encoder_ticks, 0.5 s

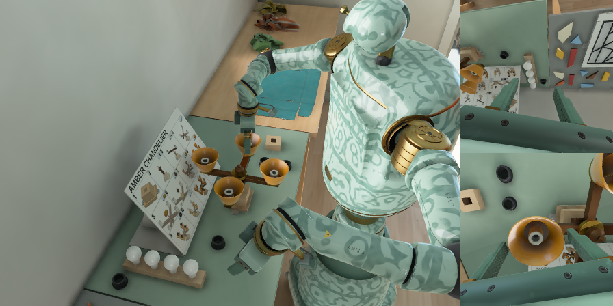R joints 61 48 -63 126 117 -128 127, 374 -198 183, 0 0 -100, 19 98 0, 105. L joints 102 79 -88 107 125 -83 9, 481 365 325, 35 -33 -88, 68 73 -1, 62. Torso joints 358. Base. Camera 556 850 1047, -8 -75 -66, -99 13 -3
2742,2594,1330,3481,3379,588,3494,105,3212,2952,1046,3271,3470,1107,2145,62,358,0,0,2048

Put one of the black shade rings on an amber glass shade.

2804,2599,1325,3493,3459,561,3535,106,3212,2952,1047,3271,3470,1107,2145,62,358,0,0,2048
